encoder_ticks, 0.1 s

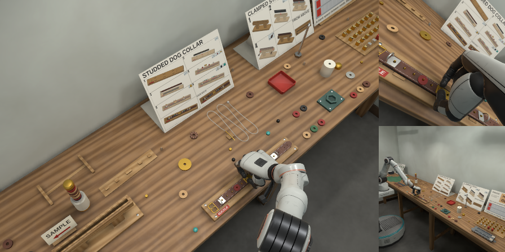R joints 69 26 112 50 49 -129, 388 -451 30, 7 -1 -100, 100 -5 7, 0, tips 25 50 153, 26 78 155, 9 64 90, -14 61 80, -31 59 72. Torso joints 512. Base. Camera 113 120 1361, 39 -36 -85, -68 -73 0
2834,2347,3322,2622,2605,583,0,25,50,153,26,78,155,9,64,90,-14,61,80,-31,59,72,512,0,0,2048

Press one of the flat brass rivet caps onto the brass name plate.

2835,2351,3322,2625,2605,580,3,24,47,153,26,81,155,9,64,90,-14,61,80,-31,59,72,512,0,0,2048
